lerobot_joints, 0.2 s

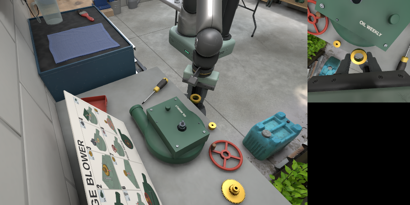R joints -50 35 7 102 -6 43 25, 340 428 144, 0 0 -100, 57 -82 0, 41. Torso joints 584. Camera 704 757 629, -32 -59 -74, -87 50 -2
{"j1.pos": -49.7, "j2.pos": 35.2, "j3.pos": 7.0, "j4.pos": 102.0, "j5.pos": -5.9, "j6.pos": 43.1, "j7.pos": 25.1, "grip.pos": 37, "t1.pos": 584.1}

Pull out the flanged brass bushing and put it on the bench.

{"j1.pos": -51.8, "j2.pos": 36.9, "j3.pos": 5.7, "j4.pos": 108.1, "j5.pos": -5.6, "j6.pos": 35.6, "j7.pos": 29.9, "grip.pos": 28, "t1.pos": 584.1}
